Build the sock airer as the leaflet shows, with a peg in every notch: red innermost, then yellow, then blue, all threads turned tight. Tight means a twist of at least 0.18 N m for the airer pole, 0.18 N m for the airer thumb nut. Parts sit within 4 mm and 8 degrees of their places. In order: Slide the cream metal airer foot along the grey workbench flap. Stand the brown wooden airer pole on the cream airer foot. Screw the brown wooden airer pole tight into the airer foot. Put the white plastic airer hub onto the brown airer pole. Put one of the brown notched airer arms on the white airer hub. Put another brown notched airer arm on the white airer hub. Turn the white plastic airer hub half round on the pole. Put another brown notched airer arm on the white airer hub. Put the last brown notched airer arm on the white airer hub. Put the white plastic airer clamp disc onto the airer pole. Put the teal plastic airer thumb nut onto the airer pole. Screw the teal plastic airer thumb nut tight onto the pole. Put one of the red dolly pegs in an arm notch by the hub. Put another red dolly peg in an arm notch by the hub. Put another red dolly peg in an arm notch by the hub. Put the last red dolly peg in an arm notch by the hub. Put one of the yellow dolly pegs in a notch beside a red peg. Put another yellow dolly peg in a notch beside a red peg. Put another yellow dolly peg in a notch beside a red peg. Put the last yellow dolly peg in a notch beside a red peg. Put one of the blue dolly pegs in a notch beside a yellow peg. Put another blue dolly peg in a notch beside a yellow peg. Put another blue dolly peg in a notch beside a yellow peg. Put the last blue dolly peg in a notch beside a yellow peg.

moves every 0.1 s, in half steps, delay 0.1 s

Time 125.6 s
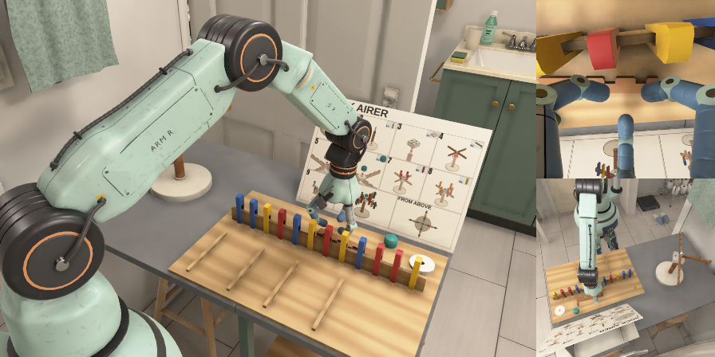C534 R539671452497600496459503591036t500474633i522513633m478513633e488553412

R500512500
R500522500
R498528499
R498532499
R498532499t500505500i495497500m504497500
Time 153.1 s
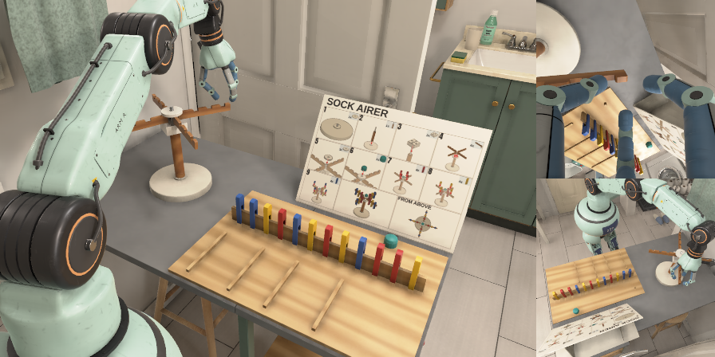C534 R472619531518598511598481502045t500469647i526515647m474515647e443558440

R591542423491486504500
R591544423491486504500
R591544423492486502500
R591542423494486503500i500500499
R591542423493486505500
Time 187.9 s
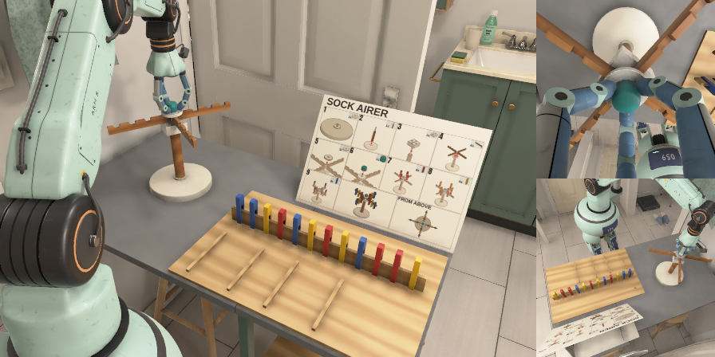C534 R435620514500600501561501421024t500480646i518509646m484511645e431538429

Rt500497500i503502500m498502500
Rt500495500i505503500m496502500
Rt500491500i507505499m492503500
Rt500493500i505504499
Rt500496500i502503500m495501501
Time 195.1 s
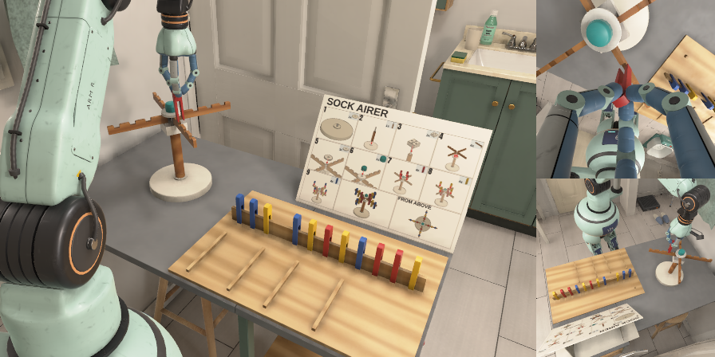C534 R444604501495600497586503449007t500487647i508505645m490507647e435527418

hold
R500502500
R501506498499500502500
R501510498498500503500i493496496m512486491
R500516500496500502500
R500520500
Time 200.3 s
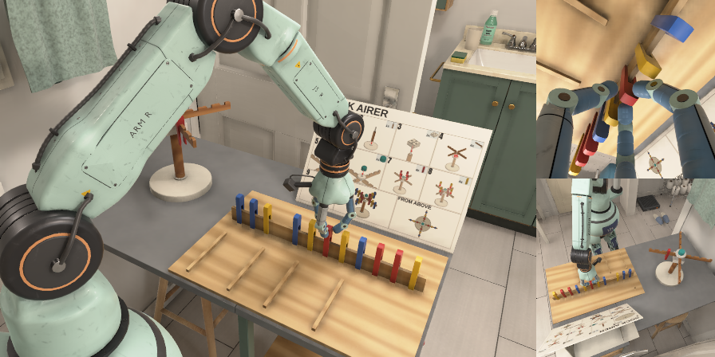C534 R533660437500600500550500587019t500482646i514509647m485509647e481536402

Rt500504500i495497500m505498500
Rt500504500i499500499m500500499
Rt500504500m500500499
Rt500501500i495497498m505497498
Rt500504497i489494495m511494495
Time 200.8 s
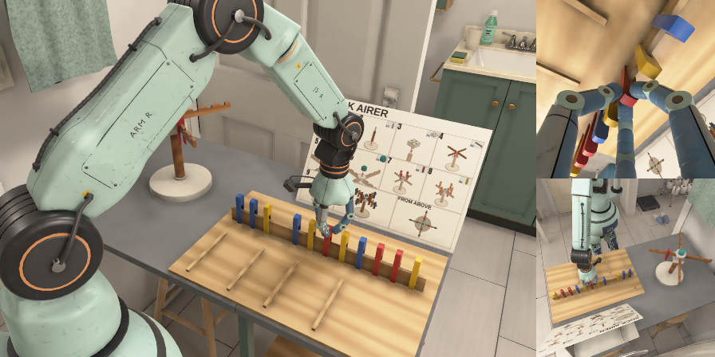C534 R533660437500600500550500587012t500488647i512507647m486508647e481536402

Rt500507495i484491492m516491492
Rt500510494i484492491m516493491
R500490500t500509495
R500478500t500507497i484495492m516496492
R500456500t500506497
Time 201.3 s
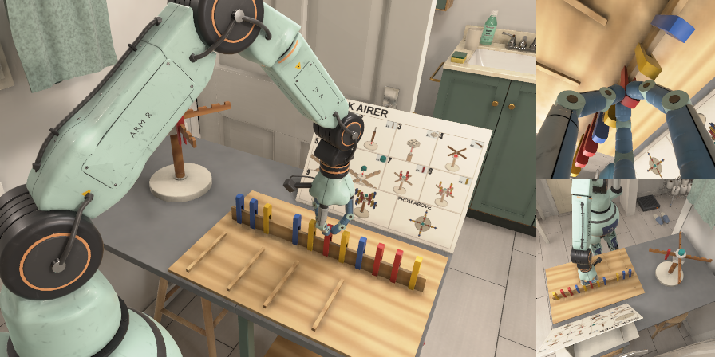C534 R533659437500600500550500587006t500490644i511503646m488504646e481536402

R500438500500496500500i483496491m516496492
R497424501502490501500
R494418506502484501500
R484422516500480500500
R472430528500478500500
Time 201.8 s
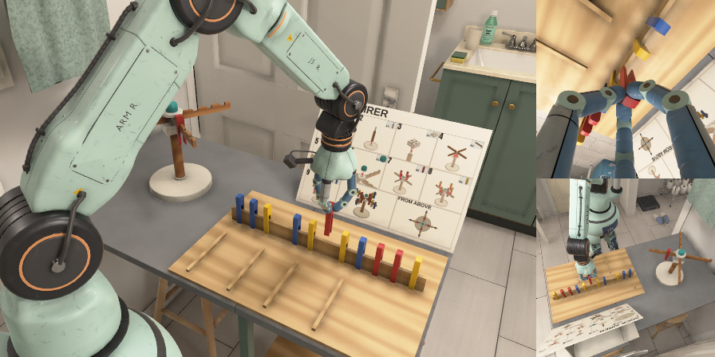C534 R532642438500600501544499590006t500491644i511504647m488504646e475527397

R459436543500476500500
R447446555502474501500i483497491m517497492
R435456569501474503500
R422462582502474501500t500505498
R414468589502472501500t500504498
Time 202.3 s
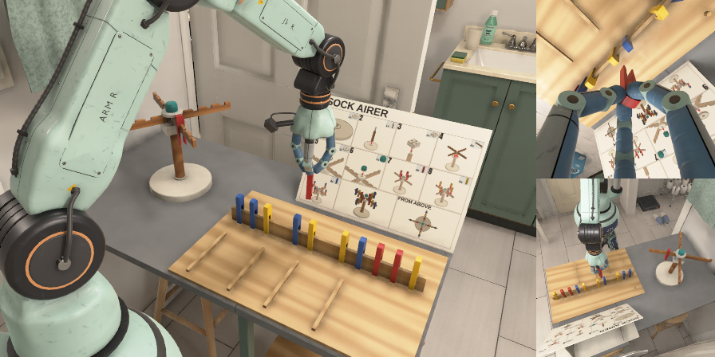C534 R520626450500600502522498598006t500491644i511504647m488505646e464521398

R409472593502470501500i482497491
R411474594502472501500
R407472596502472501500
R408472595502472501500
R409474593502472501500t500503498
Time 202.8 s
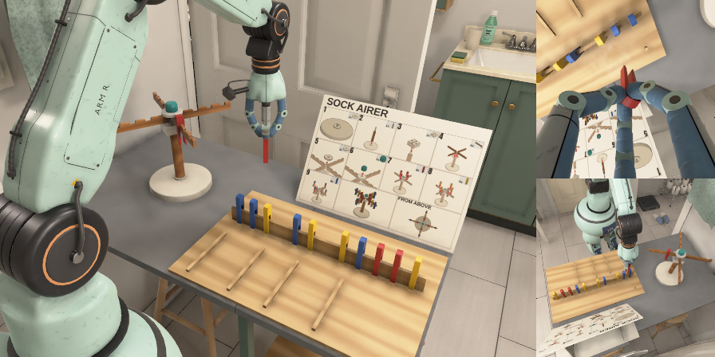C534 R495617476500600503495497600006t500491644i511504647m488505647e453521405

R410474596503472502500i482497491
R409472597503472502500
R411472594504472500500t500503499m518497491
R409472593504472500500
R409474593502474501500i482498491
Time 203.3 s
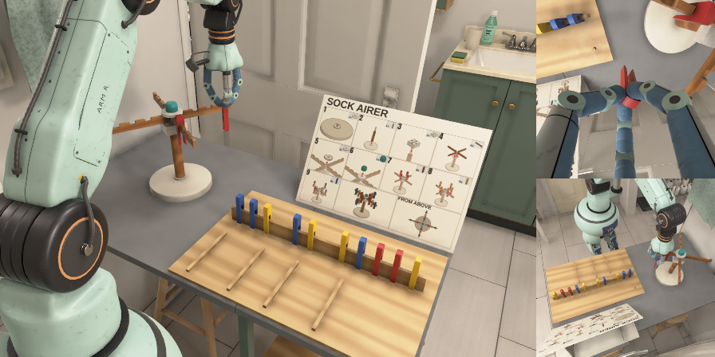C534 R470610501499600504469496595006t500491644i511504647m488505647e445528418

R419478585502476501500
R439484566503480502500t500502499
R464488539503488502500
R483494518i481498491
hold
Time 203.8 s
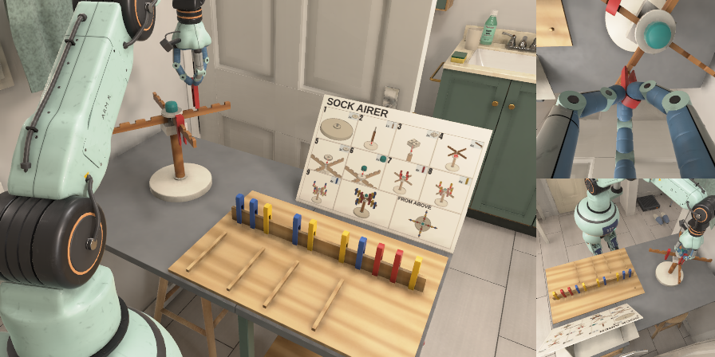C534 R451604520497600505451494587006t500491645i511504647m488505647e439541431

R500500500
hold
hold
R502502501m519498491
R502506501498502499500
R501510498496506500500i481497490
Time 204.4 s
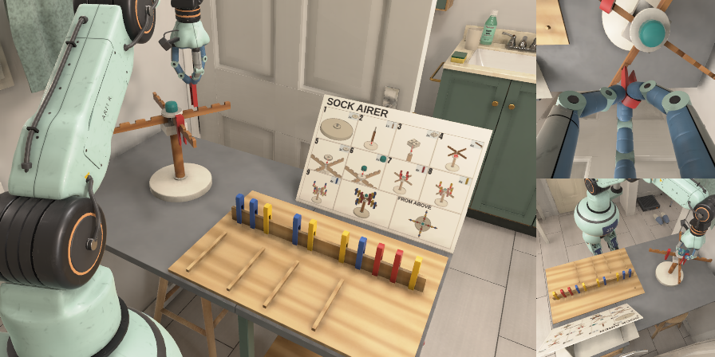C534 R450604521497600505451494587006t500491645i511505647m488506647e438542432

R501514498496508500500
R500520500m518497491
R500524500t500501499
R500534500
R500542500
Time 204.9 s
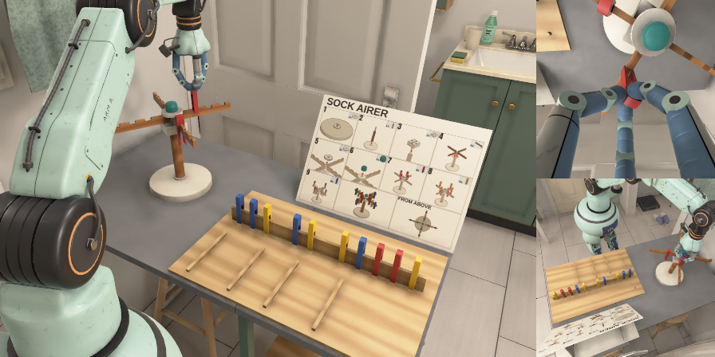C534 R450610521498600503454496589006t500492644i511505647m488506647e438544433

R500546500
R500544500
R500534500
R500520500m519497490
R500510500
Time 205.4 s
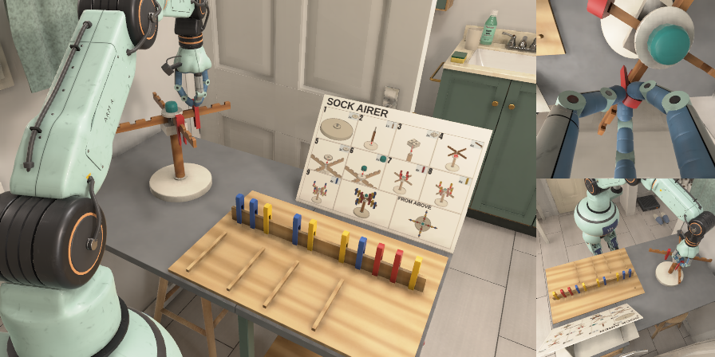C534 R450620521498600503454496589006t500491644i511505647m488506647e439545434

hold
hold
Rt500500501
Ri486496493m513496493
R500502500t500501500i495499498m505499498
R500500500t500499499i501501500m499501500
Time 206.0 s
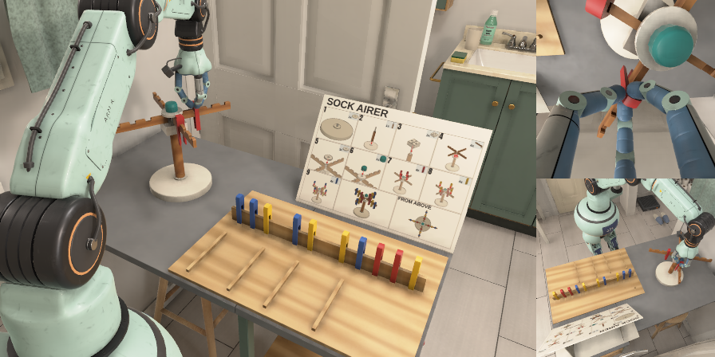C534 R450621521498600503454496589006t500491645i511504647m488505646e439545434

R500492500t500497499i503503500m497502500
R501480498t500495500i504503500m496503500
R507466492500502500500t500491501i508506499m494505499
R519462483500504500500t500492502i506505500m495504500
R548486456500512500500t500494502i503504500m497503500
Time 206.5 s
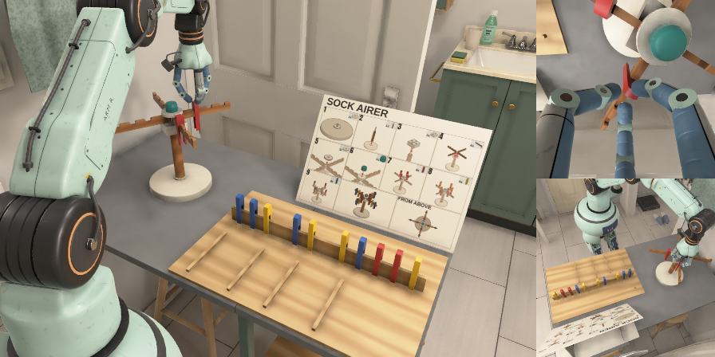C534 R451616520498600503455496589020t500484645i517508647m483509646e439544433

R579516428497520501500t500496501
R594530413497524501500
R595534412498526499500
R592534412498526499500
R592534412498524499500
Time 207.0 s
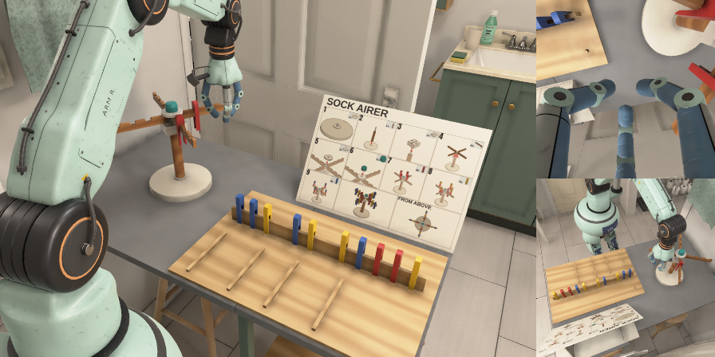C534 R474621500498600503474497596027t500479646i519511647m481511646e447532421

R595534412498524499500
R595534412498526499500
R594534413498526499500
R593534415498524499500
R594536413497524498500
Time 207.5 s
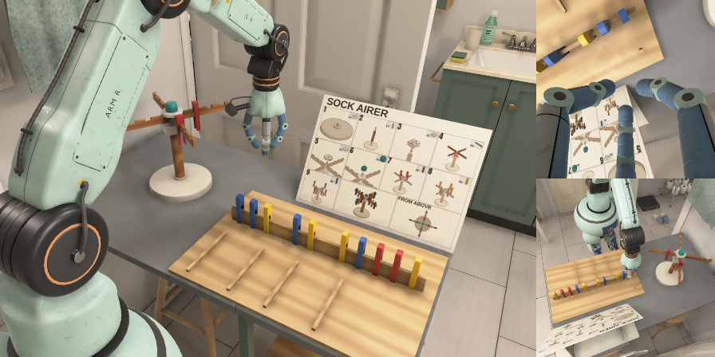C534 R500631476499600503497497600027t500479646i519511647m481511646e457527411

R595536412497526498500
R592534412498526499500
R592534412498526499500
R594534413498524499500
R594534413499524497500
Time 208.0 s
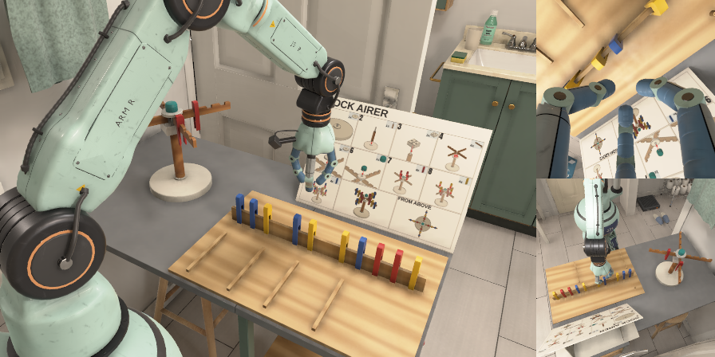C534 R526640452499600501521499598027t500479646i519511647m481511646e471529404

R595536412499526497500
R593534415498526499500
R590534416498526499500
R584532424499522497500
R562524441499516497500
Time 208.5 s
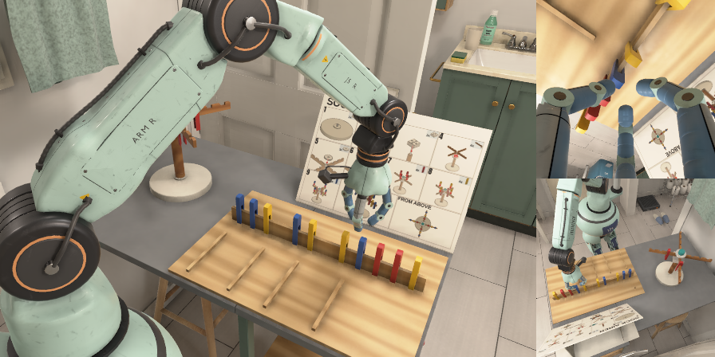C534 R552650429500600501544499590027t500479646i519511647m481511646e487537396

R536514465498510499500
R518506485498506499500
hold
hold
hold
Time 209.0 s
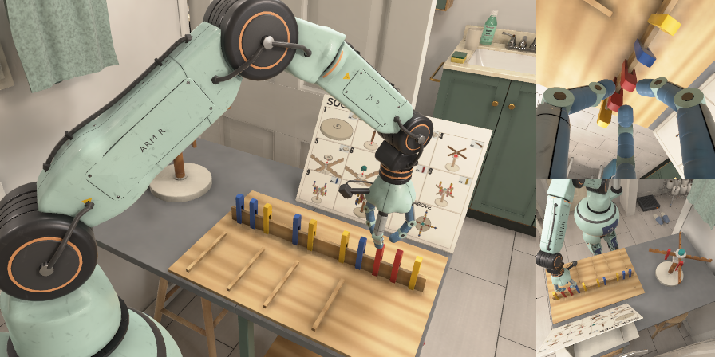C534 R559653422500600500550500587027t500479646i519511647m481511646e493541393

R500506500
R500514500
R500524500
R499532502t500504500i496497500m504498500
R499528502
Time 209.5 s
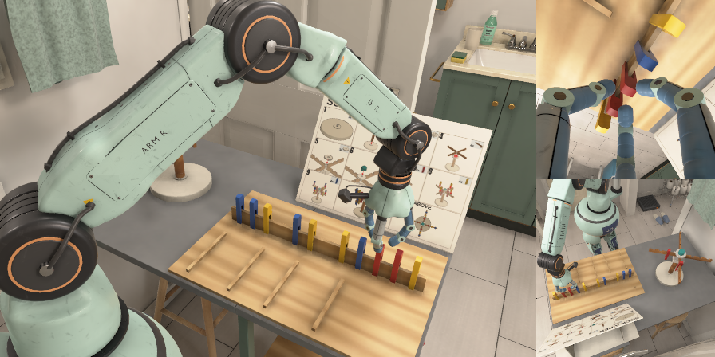C534 R559657422500600500550500587027t500479646i519511647m481511646e494542393

R500518500t500504500i495497500m504497500
Rt500504500i495497500m504497500
Rt500504500i495497500m504497500
R500500500t500504501i495497500m504498500
Rt500504501i499500500m501500500
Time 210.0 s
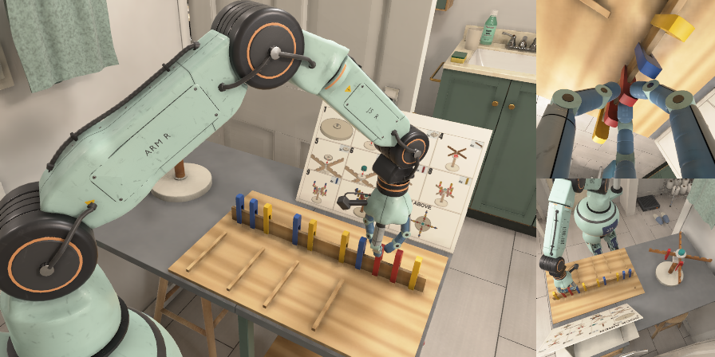C534 R559660422500600500550500587013t500486646i512507647m486507647e495545394

Rt500505500i499500499
Rt500502498i494497497m505498497
Rt500505496i488493494m511494494
Rt500508495i483491491m516491491
R500498500t500509495
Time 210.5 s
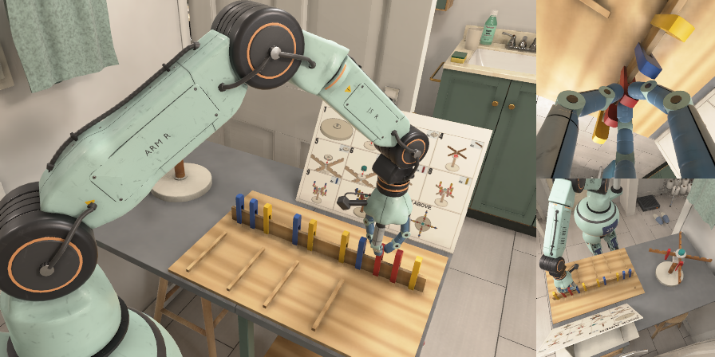C534 R559660422500600500550500587009t500489646i511505647m487506646e495545394

R500490500i485494492m515494492
R500478500
R500458500500498500500t500508496
R498438499500496500500i484495491
R494424503500492500500
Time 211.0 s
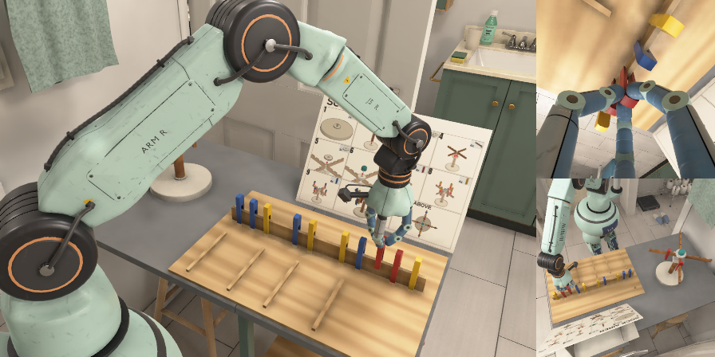C534 R559653422500600500549499587007t500490645i510504647m488505646e493542393

R486422508500488500500
R474424517500484500500
R457430526500482500500
R441438538499482502500m516495492
R427446546499480502500
